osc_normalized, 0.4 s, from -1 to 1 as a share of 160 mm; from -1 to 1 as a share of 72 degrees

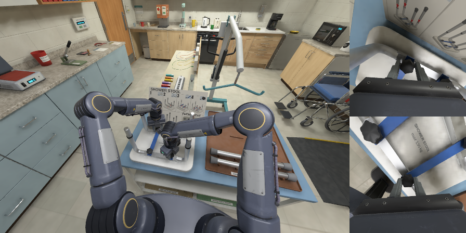R 369 93 83, 0 0 -100, 87 -49 0, 31. L 542 220 72, 0 0 -100, 39 -92 0, 40. Base. Camera 52 15 728, 69 12 -71, 18 -98 0

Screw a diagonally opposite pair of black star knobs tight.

[0.004, 0.004, -0.003, -0.003, -0.003, -0.564, 1.00, 0.000, 0.000, 0.000, 0.000, 0.000, 0.000, 0.26, 0.000, 0.000, 0.000]
